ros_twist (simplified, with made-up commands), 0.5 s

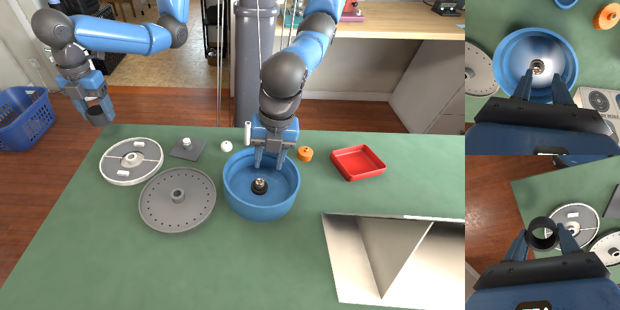R 405 -442 119, 0 0 -100, 0 100 0, 58. L 541 27 103, 0 0 -100, 8 100 0, 40. Base. Camera 915 -42 524, -68 -3 -73, -5 100 1

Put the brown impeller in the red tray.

right_twist: {linear: {x: 0.000, y: 0.000, z: 0.000}, angular: {x: 0.00, y: 0.00, z: 0.00}}
right_gripper: {position: 0.050}
left_twist: {linear: {x: 0.022, y: -0.023, z: -0.009}, angular: {x: -0.01, y: 0.00, z: 0.13}}
left_gripper: {position: 0.040}
cmd_vel: {linear: {x: 0.000, y: 0.000}, angular: {z: 0.000}}
